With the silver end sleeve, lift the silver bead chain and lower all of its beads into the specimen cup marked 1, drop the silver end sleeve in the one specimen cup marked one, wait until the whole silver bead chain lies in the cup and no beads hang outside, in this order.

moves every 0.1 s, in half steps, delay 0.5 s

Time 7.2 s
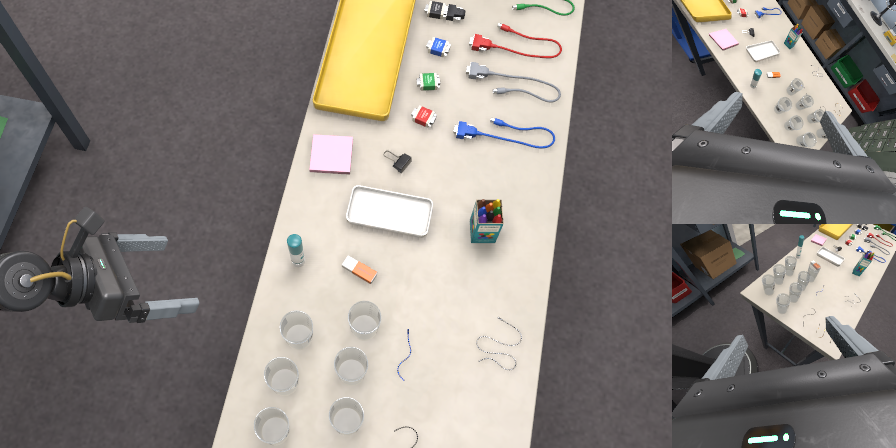C566 R512751229473560575582473551110e547736125 L442747340576560526548476416110e333726329

hold
L502508499
L504520498501502502500
L511548499503504501500
L524578500504508503500
L543598497504510503500
R500500500 L563598497504512505500
L576584497504512505500
L585564502506510504500e618348575
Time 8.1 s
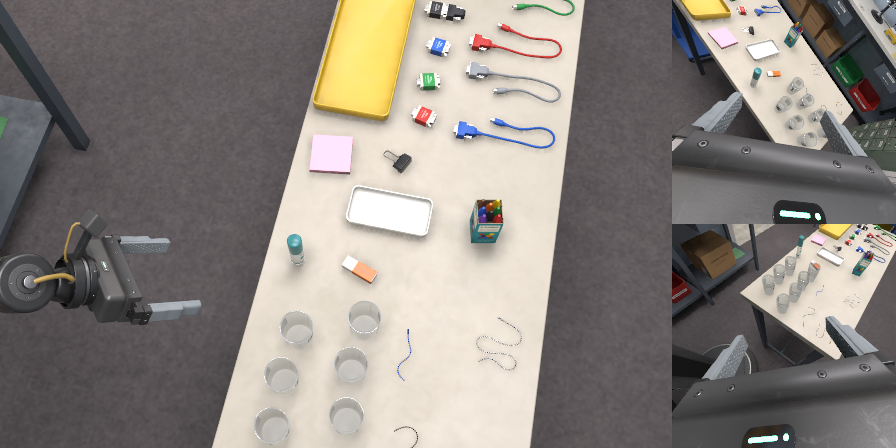C566 R512751229473560575582473551110e547736125 L443751340576560526547477415110e333727328

L592546503506510504500e657348569
L607532497504512505500e683388554
L619518499504512505460e685418535
L623506499504512505460e680430516
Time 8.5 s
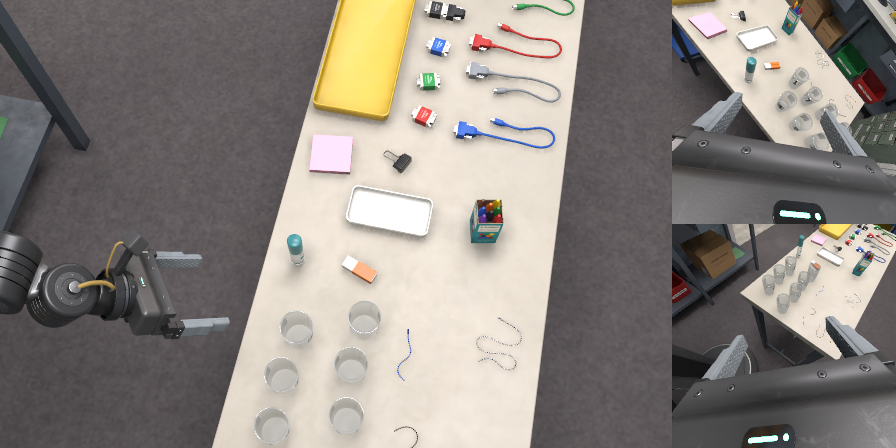C566 R512751229473560575582473551110e547736125 L454769339576562522542480411110e340719334

L625498498505512502460e666444500
L625490498505512502460e648458489
L624486500506512504470
L623482501504512505500
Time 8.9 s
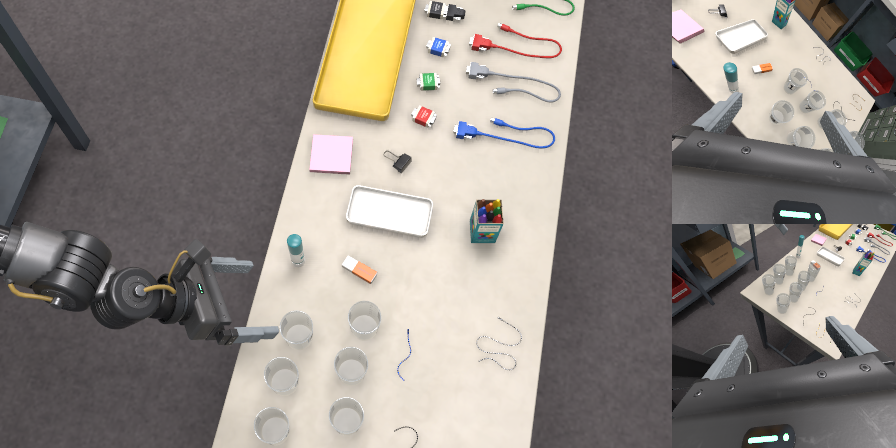C566 R512751229473560575582473551110e547736125 L473776340575564519536485408110e371695344

L619482503504512505500e605490474
L619480503504512505500e595496472
L618480506504510505500
L602480504504510505500
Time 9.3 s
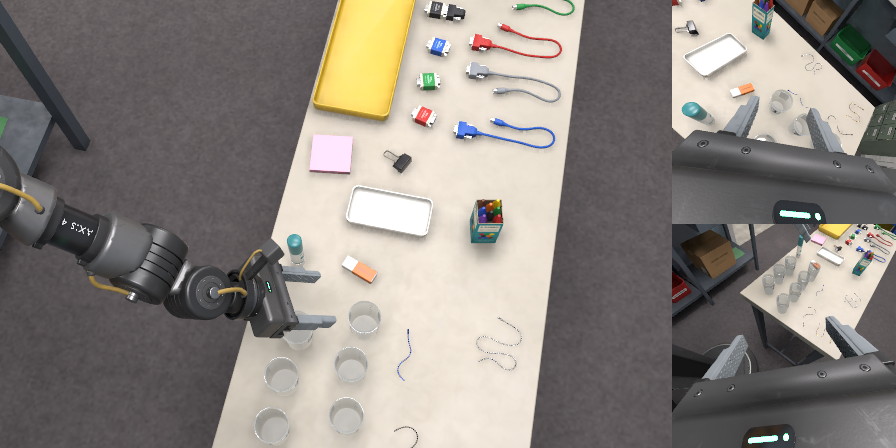C566 R512751229473560575582473551110e547736125 L497775340575565515529489405053e401686343

L563486503
hold
hold
hold
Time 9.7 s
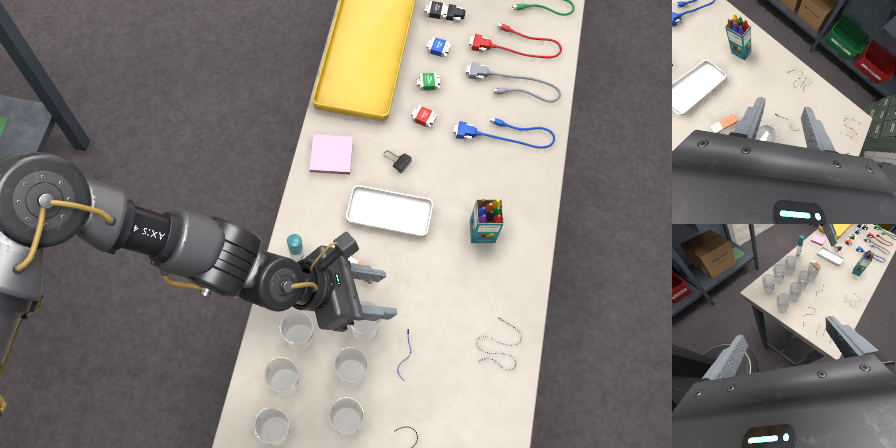C566 R512751229473560575582473551110e547736125 L520772341573567511522492403051e421685337

hold
hold
L500498500
L493492508502498499500
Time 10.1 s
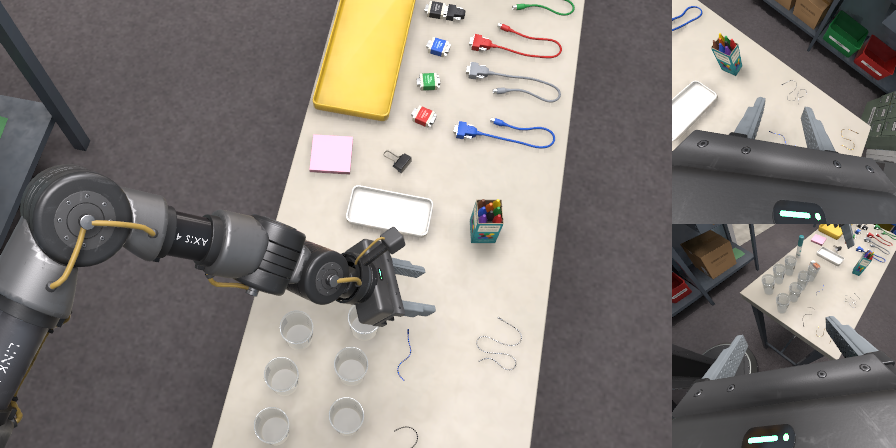C566 R512751229473560575582474551110e547736125 L528770341573568510519494402051e428685334

L484484521504496500500
L473474537507496501500
L464462550507494501500
L453454560510492502500
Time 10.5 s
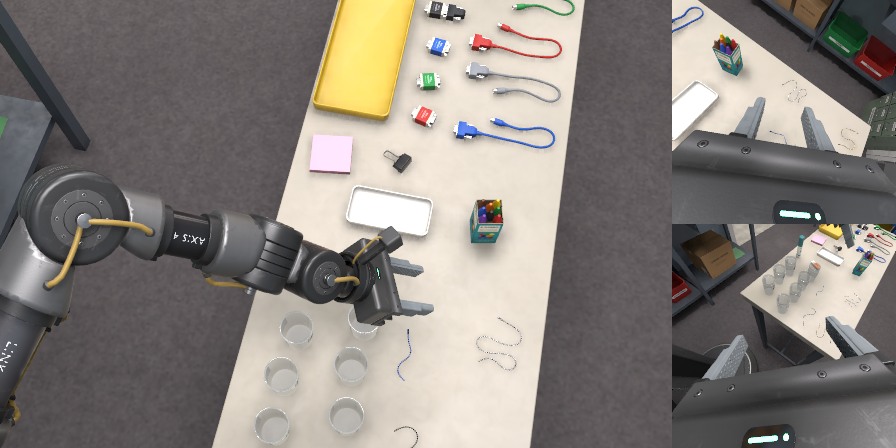C566 R512751229473560575582474551110e547736125 L528770341573568510519494402051e427685334

L440444569510488502500
L428438577512486503500
L414432581512486503500
L404432581512484503500
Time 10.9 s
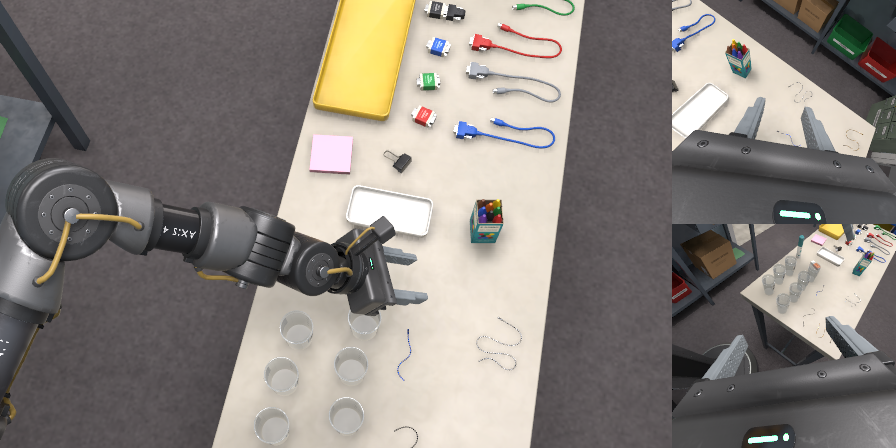C566 R512751229473560575582474551110e547736125 L524766347572567515522498403051e423681335

L393432578510482502500
L384436573508482503500
L378440565505482502500
L373448554504482503500
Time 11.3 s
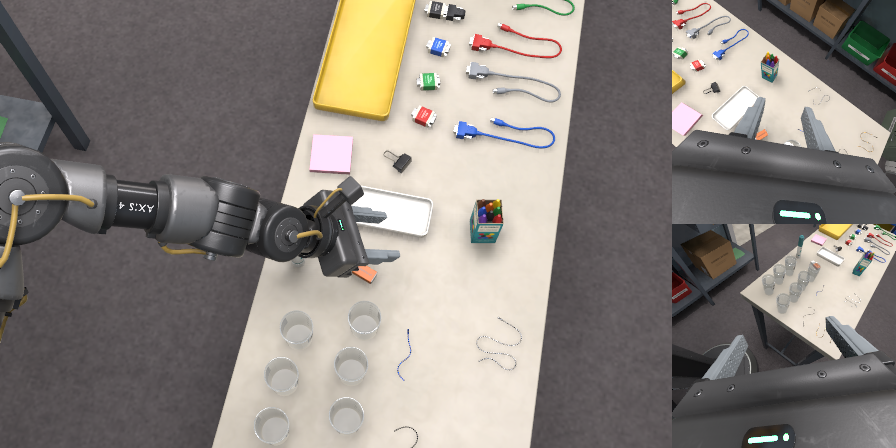C566 R512751229473560575582474551110e547736125 L511754361570567526530505405051e410673337

L373460541501484502500
L378474527498486501500e381520493
L387486514495488498500
L398498500492490497500
